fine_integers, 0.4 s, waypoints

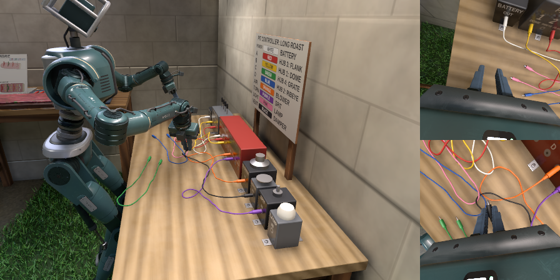R 446 -199 82, 17 33 -93, 89 -45 0, 11. L 450 307 131, 41 -1 -91, -1 -100 1, 26. Base. Camera 342 -1267 579, 17 90 -40, 98 -18 1
44580,-19916,8196,-24671,-15260,-4776,1063,44976,30698,13121,30634,-148,6593,2566,0,0,0

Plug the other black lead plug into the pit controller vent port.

48555,-25803,8095,-28325,-8878,-5729,0,44984,30701,13121,30636,-146,6594,2566,1,-16,0
